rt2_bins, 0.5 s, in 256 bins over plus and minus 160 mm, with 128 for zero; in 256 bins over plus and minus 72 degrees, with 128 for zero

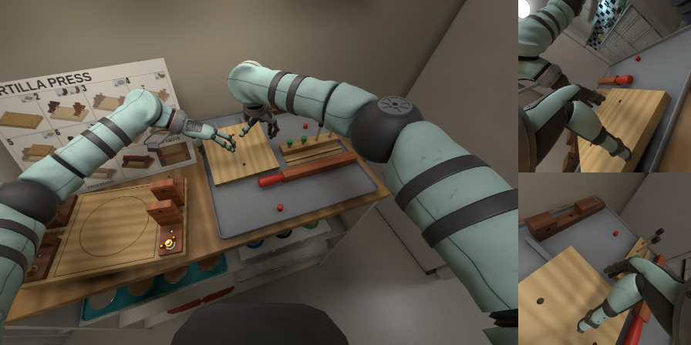R 620 15 81, 1 36 -93, 38 -87 -33, 81, tips 13 -10 103, 20 89 104, 5 90 105. L 560 129 75, 12 -30 -95, 7 95 -30, 81, tips 12 11 103, 20 -88 105, 5 -90 105. Base. Camera 143 2 508, 61 1 -79, 1 -100 0

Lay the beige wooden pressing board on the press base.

0 128 129 107 128 128 128 0 128 128 128 128 128 128 128 128 128 128 128 108 128 128 128 0 128 128 128 128 128 128 128 128 128 128 128 128
